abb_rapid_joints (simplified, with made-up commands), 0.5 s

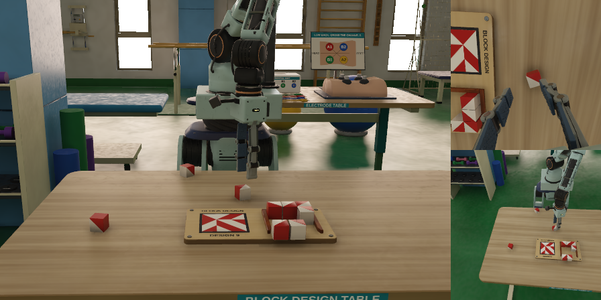R joints -37 36 -38 123 40 33 41, 432 30 92, 1 0 -100, -95 -31 -1, 56. Torso joints 376. Base. Camera 1600 -66 446, -97 3 -26, 3 100 1
MoveAbsJ [-36.6,36.0,-37.9,122.8,40.1,33.5,41.5], v10, fine, tool0;
g_MoveTo 56.0;
Set_torso [376.3];
Set_base [0.0,0.0,0.0];

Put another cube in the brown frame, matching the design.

MoveAbsJ [-34.2,35.3,-35.5,126.0,41.0,30.4,36.3], v50, fine, tool0;
